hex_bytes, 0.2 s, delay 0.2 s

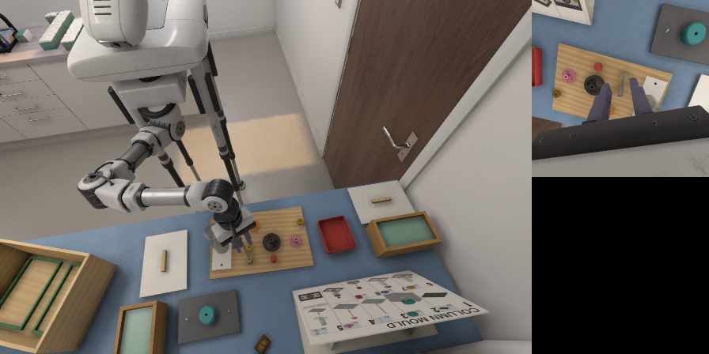R -108 728 234, 16 96 -24, -83 0 -56, 30. Base. Camera 932, -5 83 55, 100 5 0

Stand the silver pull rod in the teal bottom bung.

800800800800800800FFF800800800
